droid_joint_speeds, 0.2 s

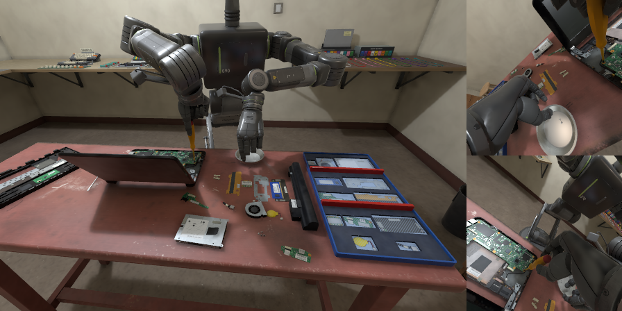R joints 113 21 -115 54 135 -115 -137, 521 -205 138, -8 -7 -99, -99 16 7, 8, tips 15 30 124, 15 60 126, 7 45 63, -10 43 56, -22 41 51. L joints 90 16 -90 95 47 -70 65, 550 -47 43, 0 0 -100, -94 34 0, 9, tips 15 -30 125, 15 -64 126, 6 -43 75, -10 -40 66, -21 -39 60. Torso joints 175. Base. Camera 1098 -164 399, -83 12 -54, 16 99 -2

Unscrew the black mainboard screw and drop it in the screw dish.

[0.00, 0.00, 0.00, 0.00, 0.00, 0.00, 0.00, 1.00, 0.000, 0.000, 0.000, 0.000, 0.000, 0.000, 0.000, 0.000, 0.000, 0.000, 0.000, 0.000, 0.000, 0.000, 0.000, 0.00, 0.00, 0.00, 0.00, 0.00, 0.00, 0.00, 0.90, 0.000, 0.000, 0.000, 0.000, 0.000, 0.000, 0.000, 0.000, 0.000, 0.000, 0.000, 0.000, 0.000, 0.000, 0.000, 0.000, 0.000, 0.000, 0.00]
